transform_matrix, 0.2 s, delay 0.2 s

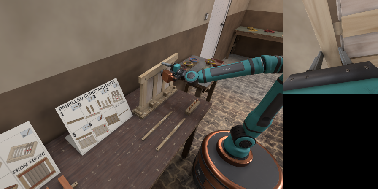R 699 204 312, 100 -1 2, 2 -4 -100, 50. Base. Camera 195 1075 774, 51 -64 -58, -77 -64 3
matrix: -0.011 0.019 1.000 0.699 -0.999 -0.044 -0.010 0.204 0.044 -0.999 0.019 0.312; gripper: 0.050
base: 0.000 0.000 0.000

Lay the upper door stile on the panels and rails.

matrix: -0.011 0.007 1.000 0.699 -1.000 -0.008 -0.011 0.204 0.008 -1.000 0.007 0.324; gripper: 0.062
